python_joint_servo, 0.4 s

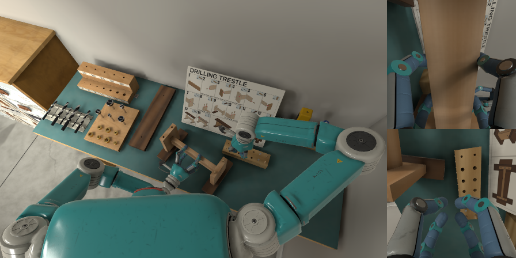R joints 73 79 -86 129 -96 70 -37, 344 -311 161, -1 0 -100, 21 -98 0, 19, tips 0 -17 123, 16 0 123, 0 16 123, -16 0 123. L joints 50 9 -105 95 -51 -74 -26, 355 -115 101, 79 -61 -2, 44 54 72, 78, tips 0 48 123, 44 0 123, 0 -43 122, -49 0 122. Torso joints 572. Base. Camera 28 -166 1025, 44 4 -90, -4 -100 -7
right.servo_j([1.277, 1.386, -1.508, 2.246, -1.676, 1.229, -0.647])
right.gripper.move(0.019)
right.move_thumb(0.000, -0.017, 0.123)
right.move_index(0.016, 0.000, 0.123)
right.move_middle(0.000, 0.016, 0.123)
right.move_ring(-0.016, 0.000, 0.123)
left.servo_j([0.872, 0.156, -1.839, 1.660, -0.888, -1.290, -0.455])
left.gripper.move(0.078)
left.move_thumb(0.000, 0.048, 0.123)
left.move_index(0.044, 0.000, 0.123)
left.move_middle(0.000, -0.043, 0.122)
left.move_ring(-0.049, 0.000, 0.122)
torso.move(0.572)
base.move(0.000, 0.000, 0.000)

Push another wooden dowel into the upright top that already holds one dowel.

right.servo_j([1.135, 1.582, -1.565, 2.189, -1.722, 1.081, -0.996])
right.gripper.move(0.020)
right.move_middle(0.000, 0.017, 0.123)
right.move_ring(-0.017, 0.000, 0.123)
left.servo_j([0.869, 0.113, -1.846, 1.647, -0.874, -1.313, -0.466])
left.gripper.move(0.063)
left.move_thumb(0.000, 0.004, 0.107)
left.move_index(-0.016, -0.005, 0.087)
left.move_middle(0.008, 0.015, 0.083)
left.move_ring(0.005, -0.003, 0.096)
base.move(0.000, 0.000, -0.001)
